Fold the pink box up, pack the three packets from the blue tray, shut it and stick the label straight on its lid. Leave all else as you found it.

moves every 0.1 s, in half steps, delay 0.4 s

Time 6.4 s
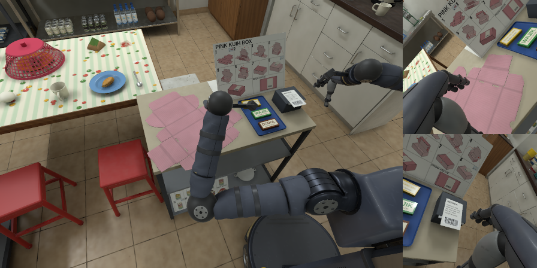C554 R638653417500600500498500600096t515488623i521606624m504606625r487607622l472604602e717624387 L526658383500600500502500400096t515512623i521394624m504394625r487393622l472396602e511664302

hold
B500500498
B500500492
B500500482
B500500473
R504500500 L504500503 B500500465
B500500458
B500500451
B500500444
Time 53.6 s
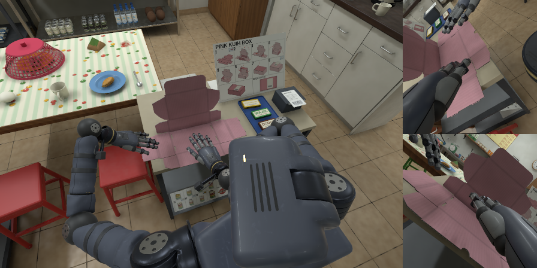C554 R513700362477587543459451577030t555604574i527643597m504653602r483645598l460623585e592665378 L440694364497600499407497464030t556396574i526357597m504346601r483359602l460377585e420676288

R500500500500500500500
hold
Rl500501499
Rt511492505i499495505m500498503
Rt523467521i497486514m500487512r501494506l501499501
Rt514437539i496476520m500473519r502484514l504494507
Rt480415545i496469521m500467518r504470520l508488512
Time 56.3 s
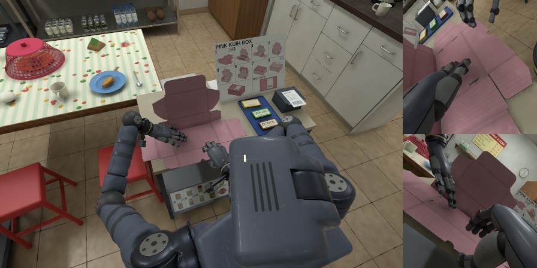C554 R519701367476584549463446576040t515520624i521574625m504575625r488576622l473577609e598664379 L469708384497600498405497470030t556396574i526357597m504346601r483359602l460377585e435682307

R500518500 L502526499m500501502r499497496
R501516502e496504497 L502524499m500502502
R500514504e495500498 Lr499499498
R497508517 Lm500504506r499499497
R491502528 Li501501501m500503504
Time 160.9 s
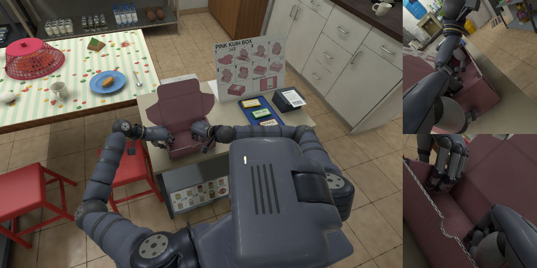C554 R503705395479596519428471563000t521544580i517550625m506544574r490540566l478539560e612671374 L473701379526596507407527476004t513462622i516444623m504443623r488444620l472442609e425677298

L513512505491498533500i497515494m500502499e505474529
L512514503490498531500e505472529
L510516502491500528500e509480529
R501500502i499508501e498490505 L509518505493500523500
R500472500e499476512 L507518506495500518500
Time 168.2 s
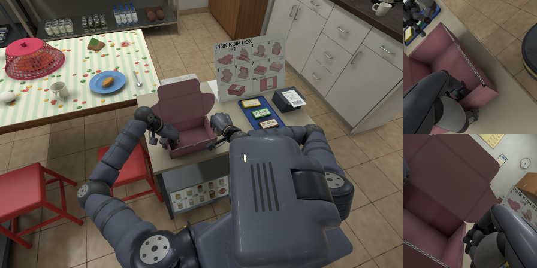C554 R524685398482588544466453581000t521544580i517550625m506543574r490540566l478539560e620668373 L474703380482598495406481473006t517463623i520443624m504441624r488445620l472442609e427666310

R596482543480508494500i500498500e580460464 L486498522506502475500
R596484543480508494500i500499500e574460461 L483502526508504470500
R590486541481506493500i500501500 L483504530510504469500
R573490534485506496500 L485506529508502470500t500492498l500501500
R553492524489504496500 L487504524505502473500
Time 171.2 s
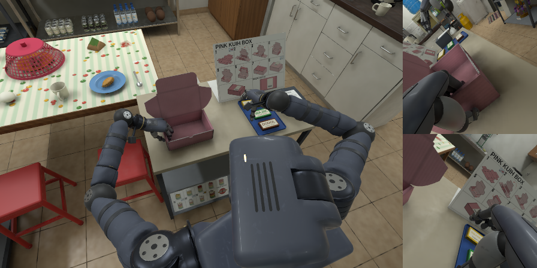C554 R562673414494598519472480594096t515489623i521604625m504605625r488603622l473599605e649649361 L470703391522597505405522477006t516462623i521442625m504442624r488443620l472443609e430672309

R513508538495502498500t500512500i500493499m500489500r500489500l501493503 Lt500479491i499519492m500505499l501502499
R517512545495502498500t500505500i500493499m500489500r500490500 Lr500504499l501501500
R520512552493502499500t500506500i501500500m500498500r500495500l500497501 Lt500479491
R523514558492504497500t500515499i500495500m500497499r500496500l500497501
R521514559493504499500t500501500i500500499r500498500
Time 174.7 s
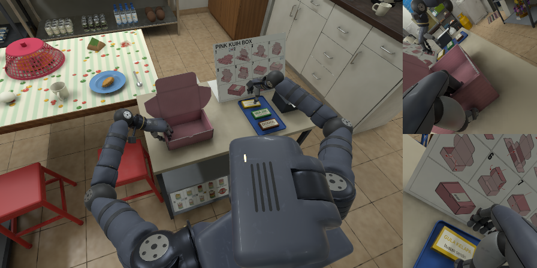C554 R579695454501600501478499598061t515509624i521585625m504585625r488586622l474584611e636655369 L470703391521598505405522478004t515462623i519443625m504443624r488445620l471444610e430672309

R500510500 Li501519491r500503499l501500500
hold
hold
L499502498500500500500
Rt500506500i500494500m500495500r500495500l499502499 Lt499479491i498520491m501503499r501504498l500501499
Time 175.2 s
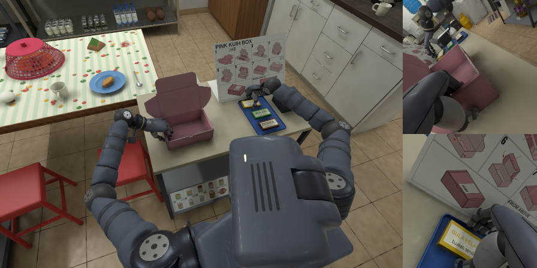C554 R579702454501600501478499598061t515509624i521585625m504585625r488586622l474584611e636657368 L470703391521598505405522477004t515462623i519443625m504443624r488445620l471444610e430672309

Rl499502499
Rm500495500r500495500l499503498
Rt500504500i500495500m500495500r500495500l499503498
Rt500504500i500495500m500495500r500495500l499504498
Rt500504500i500495500m500495500r500495500l499506498 Li497520490r500503499
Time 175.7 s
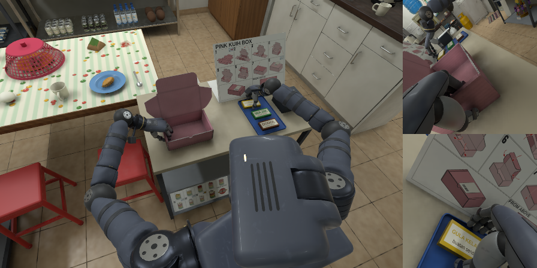C554 R579702454501600501478499598056t515511624i521582625m504582625r488583622l474583611e636657368 L470703391522598505405522477004t516462623i522443625m505443624r488445620l472444609e430672309

Rt500502500i500499500m500499500r500494500l499508498
Rt500508499i500498499m500499499
Rt501514498i500495499m500498499
Rt500515498i500494499m500497499
Rt500515498i500493499m500496499
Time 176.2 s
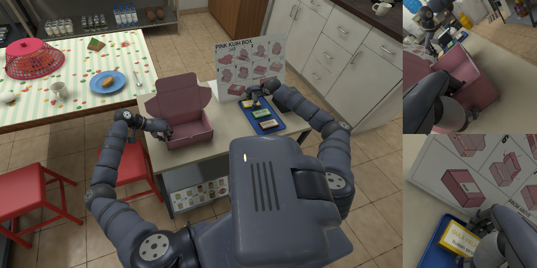C554 R579702454501600501478499598047t515514624i521576625m504577626r488576622l473583611e636657368 L470703391522598505405522477004t516462623i522443625m505443624r489445620l472444609e430672309

Ri500492499m500495499r500497499
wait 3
Ll501501500
R498488501
R498466501
R500450500
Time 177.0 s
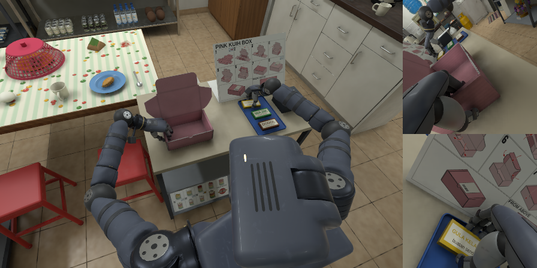C554 R579702454501600501478499598045t516516624i521576625m504576625r488573621l472590609e636657368 L470703391521598505405522477004t516462623i521443625m505443624r488444620l472444609e430672309

R500446500
R499460498
hold
R500496500
hold
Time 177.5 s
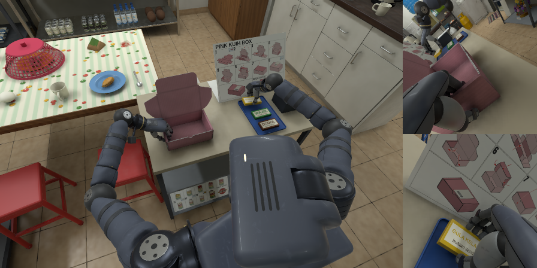C554 R579693454501600501478499598045t516517624i521576625m504576625r488572621l472590609e636654369 L470703391521598505405522477004t516462623i521443625m505443624r488444620l472444609e430672309

hold
R480494481500498500500
R460488461e503492501
R440482444500496500500
R432478435500494500500
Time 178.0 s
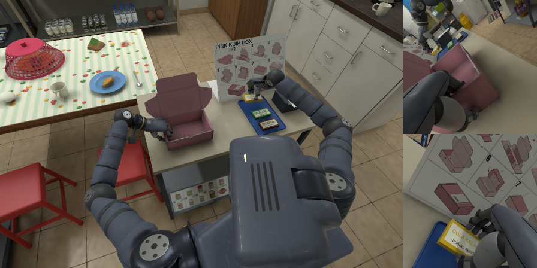C554 R579691454501600501478499598045t516517624i521576625m504576625r488572621l472590609e636654369 L470703391521598505405522477004t516462623i521443625m505443624r488444620l472444609e430672309

R426478429
R426478429498496501500
R425478429498494501500
R425478429499494498500
R424478432499496498500e457496522
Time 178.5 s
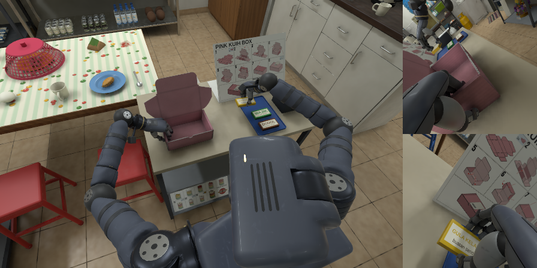C554 R563686439500600501474499597045t516517624i521576625m504576625r488572621l472590609e635653370 L470703391521598505405522477004t516462623i521443625m505443624r488444620l472444609e430672309

R421480436500496500500e454490524
R415486443498496501500
R410488450498496501500
R405494458
R402496465500498500500
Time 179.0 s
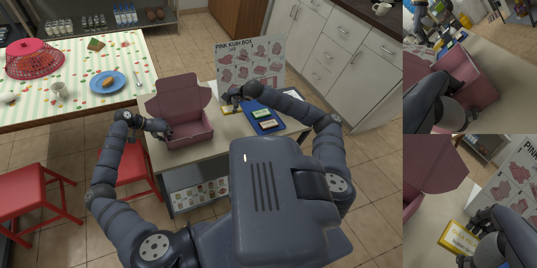C554 R544681422501600501471499596045t516517624i521576625m504576625r488572621l472590609e628653374 L470703391521598505405522477004t516462623i521443625m505443624r488444620l472444609e430672309

R400500470
R399502473500498500500
R399502473e405492505
R406506474500498500500e411490500
R432530481 Lt500478491m500502499r500504498l501500500
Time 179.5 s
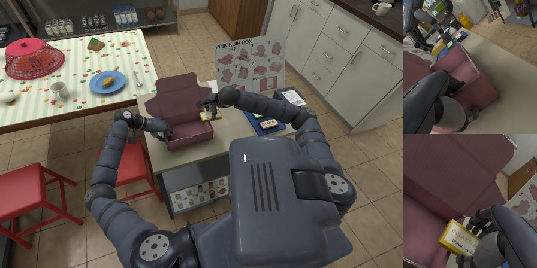C554 R516679409501600500468500595045t516517624i521576625m504576625r488572621l472590609e602653381 L470703391521598505405522477004t516462623i521443625m505443624r488444620l472444609e430672309

R460558490
R485572496
R497574499
R501564502
R500550500
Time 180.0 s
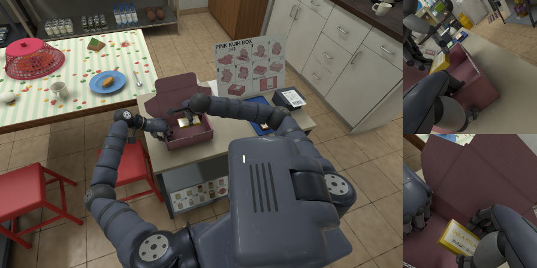C554 R496684403501600500467500594045t516517624i521576625m504576625r488572621l472590609e584653381 L470703391521598505405522477004t516462623i521443625m505443624r488445620l473444609e430672309

R500534500
R500524500e504504498
R502512499
R502506499t499513498i499493499
Rt498508499i499496500m500498500
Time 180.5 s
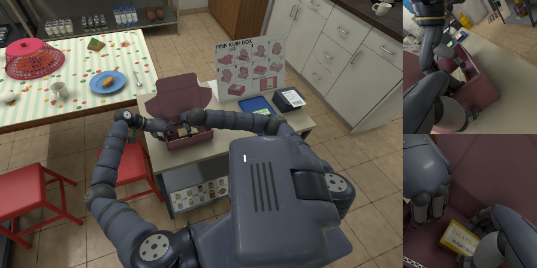C554 R494701403501600500467500594045t516517624i521576625m504576625r488572621l472590609e583663379 L470703391521598505405522477004t516462623i521443625m505443624r488445620l473443609e430672309

Rt498506499i500497500
R500500500500500500500
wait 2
Rt500507500
R500500500
hold
Rt500507499 Lt501478491i498520491l499500500
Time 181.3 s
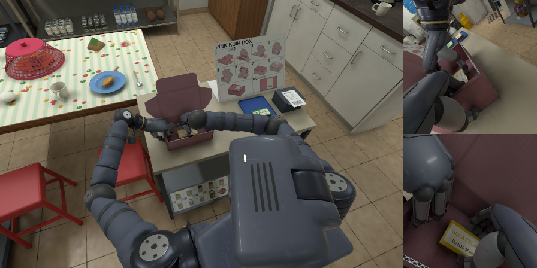C554 R494702403500600501467499594045t515516624i521576625m504576625r488572621l472590609e584663379 L470703391521598505405522477004t516462623i521443625m505443624r488445620l473443609e430672309

hold
Rt500506499
Rt500503500i500498500m500499500r499500500 Lt499478491i494521489r501504498l501502499
Rt500500501i500501500m500501500r500501500
Rt500499500i500502500m500502500r500502500l500502499
Rt500497500i500503500m500503500r500504500l500503499 Lt499478491i497520491r500503499l501500500
Rt500496500i500504500m500504500r500505500l500504498
Rt500495500i500505500m500505500r500509500l500505498
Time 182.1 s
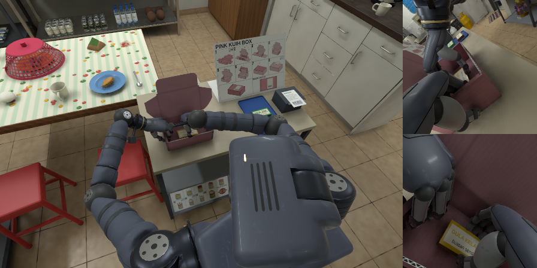C554 R494702403500600501467499594045t515516624i521576625m504576626r488572621l472590609e584663379 L470703391521598505405522477004t518463624i526443625m505443624r488445620l472444609e430672309

Rt500497500l500502499 Lt498478491i494521490
Rl499500500
Rl499498501
hold
R500484500l500496500
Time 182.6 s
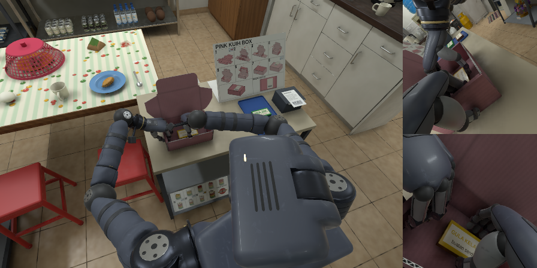C554 R495702403500600501467499594054t515512625i521581625m504581626r487578621l473592608e584663379 L470703391521598505405522477004t518463624i526444625m505443624r488445620l473444609e430672309

R500458500m500502499
R500434500
R500420500t500501500m500500499
R500420500m500499500
R500432500e488458508
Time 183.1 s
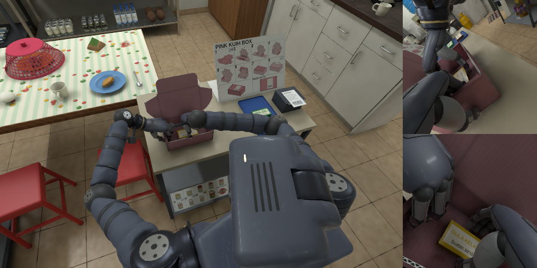C554 R495700402500600501467499594058t515510625i521583625m504583626r488583621l473587610e583661379 L470703390521598505405522477004t517462624i523443625m505443624r488445620l473444609e430672309

R516456506499500498500 Li497520490l501500500
R544482513
R572496521 Li499519491
R592500527 Lt503479491i504515494m500504498l499501500
R600502528 Li502516493
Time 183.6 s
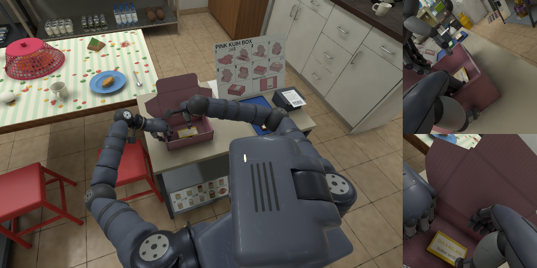C554 R495680403500600501467499594057t515511625i521583625m504583625r488583621l473586609e583651381 L470703390521598505405522477004t517462624i523443625m505443624r488445620l473443609e430672309

R601500527e601500490 Lt501478491i498520491
R602500529e599494484
R603502531e595498477 Li502517492l501502499
R601504532e593498472 Li504516493m500504498r501504498
R600506535
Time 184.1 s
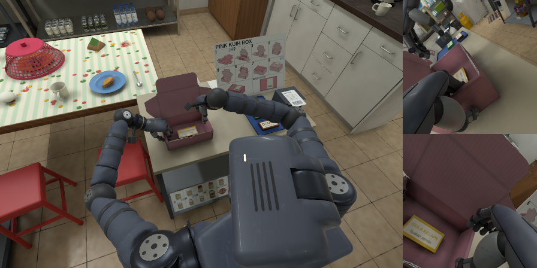C554 R514679408501600501467499594057t515511625i521583625m504583625r488583621l473586609e600653382 L470703391521598505405522477004t515462623i521443625m505443624r488444620l473443609e430672309

R599508537 Li500519491l501500500
R598510540 Lr500503499
R597510543
R596512543 Li503516493
R596512543
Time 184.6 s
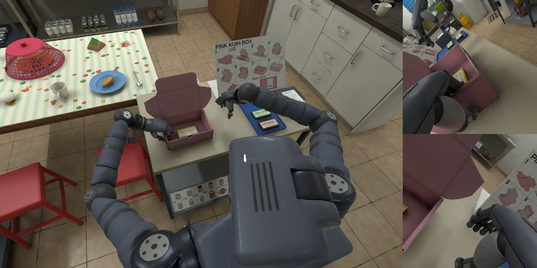C554 R545680418501600501467500594057t515511625i521583625m504583625r488583621l473586609e631652373 L470703391521598505405522477004t515462623i521443625m504443624r489445620l473444609e430672309

R597512541e552484460
R596512539 Lt503479491i502518492
R591516539500498500500
R567528530
R534540515
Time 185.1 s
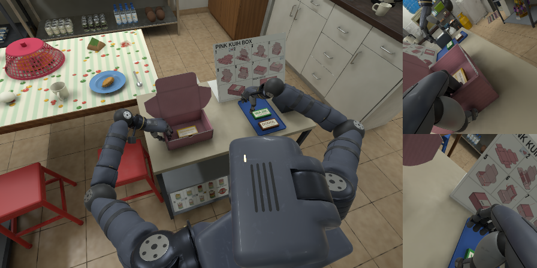C554 R569683428501600501467500594057t515511625i521583625m504583625r488583621l473586609e645651364 L470703390521598505405522477004t514462623i518443625m504443624r489444620l473444609e430672309

R511534504
R503516501 Lm500503499l499500500
hold
hold
R498502501
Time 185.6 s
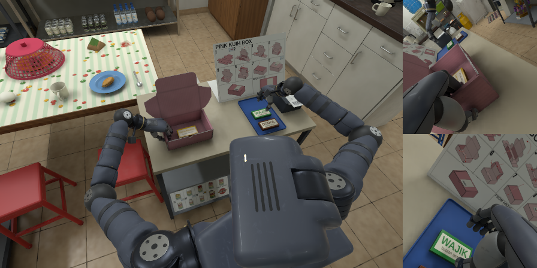C554 R589690437501600500466500594057t515511625i521583625m504583625r488583621l473586609e653650356 L470703391521598505405522477004t514462623i518443625m504443624r489444620l474444609e430672309

R500518500
R500536500
R502540499
R500532500
R500528500
R500526500
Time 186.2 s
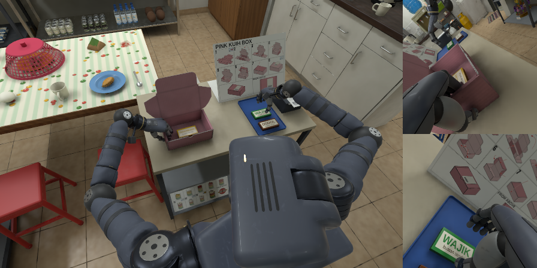C554 R589693437501600501466500594057t515511625i521583625m504583625r488583621l473586609e653650356 L470703391521598505405522477004t514462623i518443625m504443624r489444620l473443609e430672309

R500518500 Li501519492l500501500
hold
hold
hold
Rt500504499i500495500m500495500r500495500l500494500
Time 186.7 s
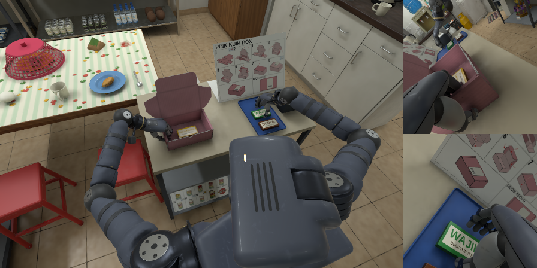C554 R590702437501600500466500594057t515511625i521583625m504583625r488583621l473586609e653653355 L470703391521598505405522477004t514462623i518443625m504443624r489444620l473443609e430672309

hold
Rt500504500i500495500r500495500l500495500
Rt500504500i500495500m500496500r500495500l500495500
Rt500504500i500495500m500496500r500495500l500494500
Rt500499500i500501500m500496500r500495500
Rt500505500i500498500m500501500r500497500l500498500
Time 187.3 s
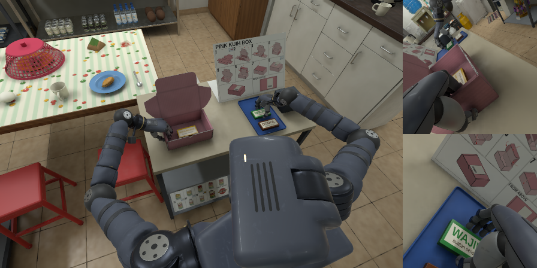C554 R590703437501600500466500594050t515514624i521579625m504579625r488579621l473580609e653653355 L470703390521598505405522478004t514462623i516443625m504443624r489444620l472444609e430672309

Rt501512499i500496500m500500499r500499500
Rt501517498i500492499m500499500 Lt504479491i504519491m500502499r500504498l499501500
Rm500497500r500499500
Rt500515497i499490498m500495499l500498500
Rm500495499 Lt498478491i494521489r500503499
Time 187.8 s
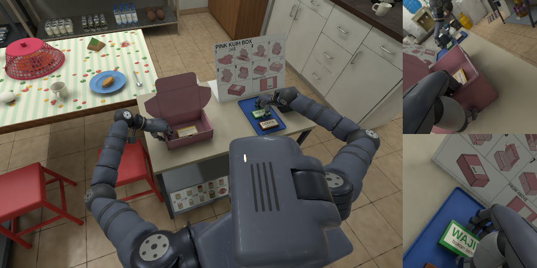C554 R590702437501600501466500594048t515514625i521577626m504577625r487574621l472574609e653653355 L470703390521598505405522478004t514462623i516443625m504443624r489444620l472444609e430672309

hold
Ri500491499 Lm500501500l501501500
Li500519491l503502499
hold
R500488500
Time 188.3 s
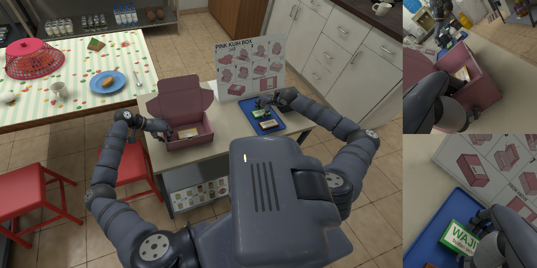C554 R590702437501600501466500594045t515516624i521576625m504576625r487574622l472573609e653653355 L470703390521598505405522477004t517463623i523444625m504443624r488445620l471444610e430672309

R500466500
R498450501 Lt504478491i504518492r500504498l500501500
R497448499
R499460498 L500502500i501520491l499500500
R499482498 Lt499478491i494520490l500501500
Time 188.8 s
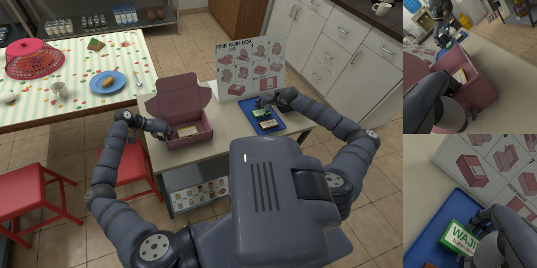C554 R590699437501600501466500594045t515517624i521576626m504576625r487574622l472573609e653652355 L470703390521598505405522477004t513462623i516444624m504443625r488445620l473444609e430672309

R500496500
hold
hold
R475492490
R450486479500502500500e487496515
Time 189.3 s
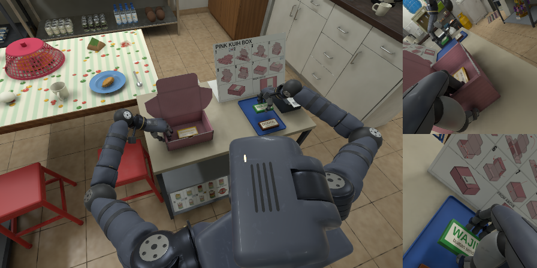C554 R589691436501600500466500594045t515517624i521576626m504576625r487574622l472573609e653650356 L470703391521598505405522477004t517463623i524444625m504443625r488445620l472444610e430672309

R428482470
R416480462
R410478459 Lt498478491l501501499
R411478460
R409478461
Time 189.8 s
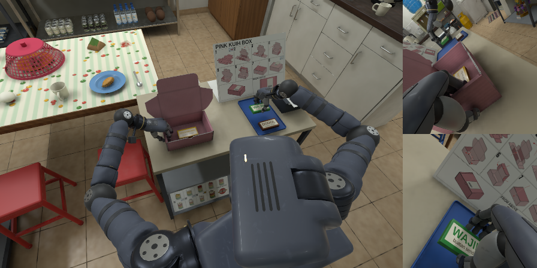C554 R582689434501600501467500594045t515517624i521576626m504576625r487574622l472573609e652650358 L470703391521598505405522477004t517463624i525444625m504443624r488445620l473444610e430672309

R408478459
R408478459
R409480461e432498539 Lt497478491l502500500
R408484464e427496537
R406488465e417498535
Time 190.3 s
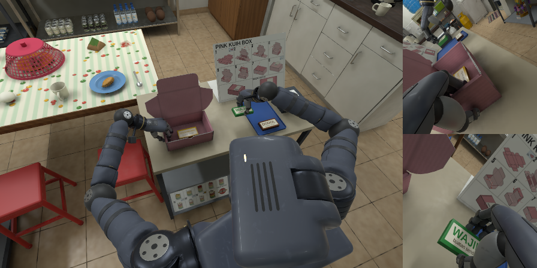C554 R558684423501600501467500594045t515517624i521576626m504576625r487574622l472573609e640652367 L470703391521598505405522477004t517463624i525444625m504443624r488445620l473444609e430672309

R403492468e413500530
R402496471e410502525 Lr501504498l499500500
R403498473e407500519
R403500473e405498514
R402500475e404496508
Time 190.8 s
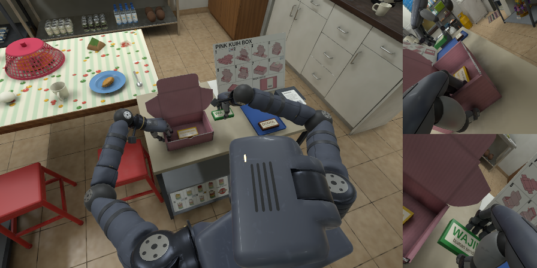C554 R532679412501600500467500594045t515517624i521576626m504576625r487574622l472573609e620653377 L470703391521598505405522477004t517463624i525444625m504443624r488445620l475443609e430672309

R404504475t500515498r500498499e408498501
R419520478501502502500e425506496 Lm501501499r500503499l501501499
R440540484
R467558491500500500500
R490568498 Lm500501500r501505498l500499500
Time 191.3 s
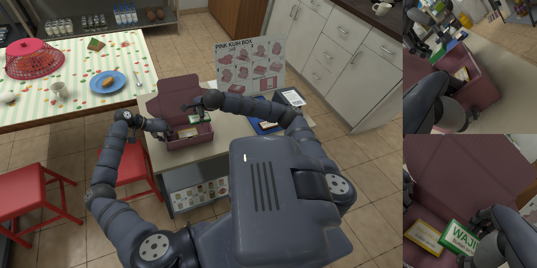C554 R506679405501600500467500594045t515517624i521576626m504576625r487574622l472573609e595652382 L470703391521598505405522477004t517463624i525444625m504443624r488445620l474443609e430672309

R502560499
R503544501
R501532502 Lr500504498l498500500
R500524500
hold
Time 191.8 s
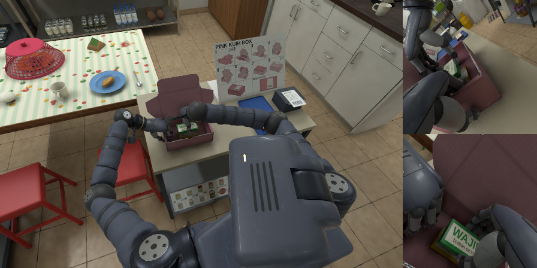C554 R495693402501600500467500595045t515517624i521576626m504576625r487572621l472573609e582658380 L470703391521598505405522477004t517463624i525444625m505443624r489444620l474442609e430672309

R502504499r500501501
hold
hold
R500500500500500500500
hold
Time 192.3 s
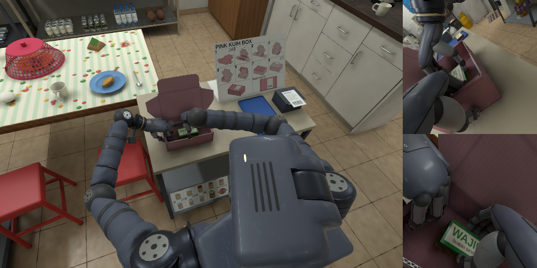C554 R495699402501600501467499594045t515517624i521576626m504576625r487572620l472573609e583662379 L470703391521598505405522477004t517463624i525444625m505443625r488444620l473442609e430672309

hold
hold
R500500500500500500500
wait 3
Rt501510499i500493499m500496499r500499500
Rt500503500i500498500m500499500r500499500
Rt500499500i500501500m500501500r500501500l500501500
Rt500498500i500503500m500503500r500503500l500503500
Rt500497500i500504500m500504500r500505500l500504500 Li494519491m500502499r501503499l500501500
Rt500496500i500505500m500505500r500506500l500506500
Rt500494500i500506500m500505500r500510500l500512500
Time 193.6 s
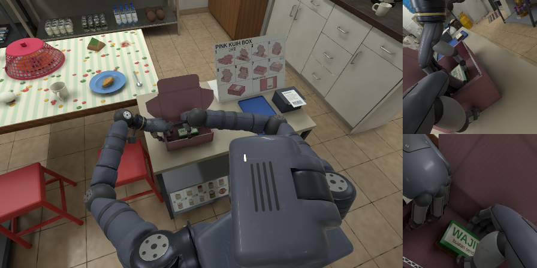C554 R495699402501600502467499594046t514516625i521577626m504577625r487572621l472573609e583662379 L470703391521598505405522477004t517463624i525444625m505443625r488444620l473442609e430672309

Rt501496500i500504500m500505500 Lt497477490i491520490
Rm500505500
Rm500505500
Li496518491l500501500
hold
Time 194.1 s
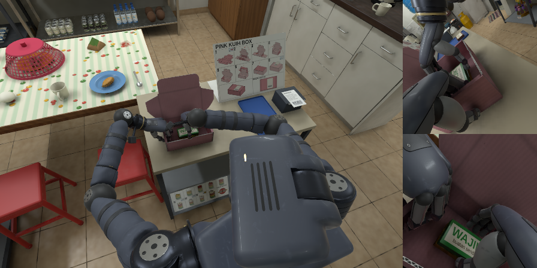C554 R495699402501600501467499594059t514509625i521584626m504582625r487583621l472586609e583662379 L470703391521598505405522477004t518463624i527445625m505444624r489444620l473442609e430672309

R501496502
R501476502498500501500 Li492520490l501501500
R500454500
R499436498m500499500 Ll502502499
R499430498m500498500 Li498517492
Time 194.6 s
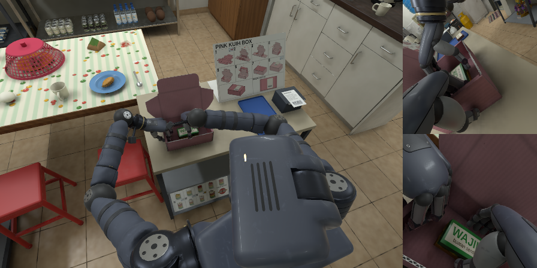C554 R495699402501600501467499594061t515509624i521585626m504585625r487585621l472587609e583662379 L470703391521598505405522477004t517463624i528445625m505443624r489444620l472443609e430672309

R498436501 Lt501478491i499516493l501501499
R505452502
R531476510e528484507
R560492518 Li500515494l501500500
R584500524
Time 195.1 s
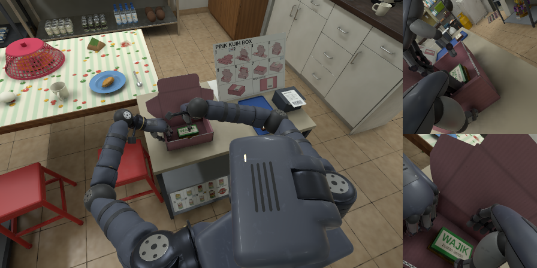C554 R495682402500600501467499594061t515509624i521585626m504585625r487585621l472587609e581655381 L470703390521598505405522477004t514463623i521444625m505443625r489444620l473442609e430672309

R599502526
R604500528
R604500528e600498486
R605502526e601494479
R607502525e602492472 Lt503478492r500504498l499500500
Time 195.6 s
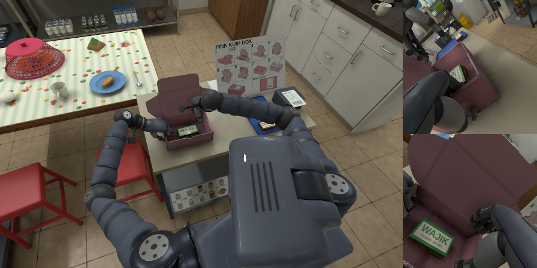C554 R509679406500600501467499594061t515509624i521585626m504585625r487585621l472587609e593653382 L470703390521598505405522477004t513462623i519443625m505443625r489443620l473441609e430672309

R605506521
R605506517
R605508512
R607510511
R608512509
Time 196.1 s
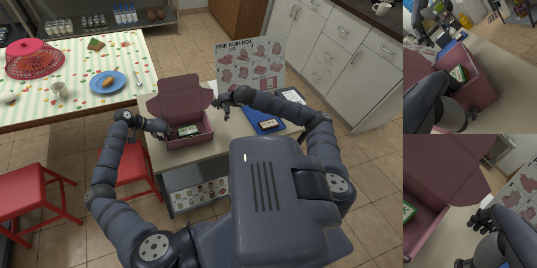C554 R538679413500600501467499594061t515509624i521585626m504585625r487585621l472587609e621653377 L470703390521598505405522477004t513462623i519443625m505443625r489443620l473441609e430672309

R608512509499498498500 Lt504478491i501516493r500504498l501501500
R606512510
R606512510
R604516509 Lt504478491i500517493
R592520507
